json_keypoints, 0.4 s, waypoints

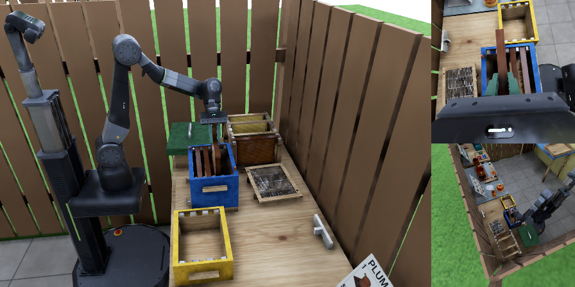R 514 -38 287, 3 -56 -83, -100 -5 0, 19. Base. Camera 483 -1147 948, 3 85 -52, 100 -5 -3
{"arm": {"points": [510.7, 29.5, 385.7, 534.1, -37.1, 286.7, 494.7, -39.1, 286.6]}, "base": [0.0, 0.0, 0.000]}

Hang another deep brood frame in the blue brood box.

{"arm": {"points": [510.0, 29.7, 303.6, 524.0, -37.1, 204.3, 503.6, -38.2, 204.3]}, "base": [0.0, 0.1, 0.000]}
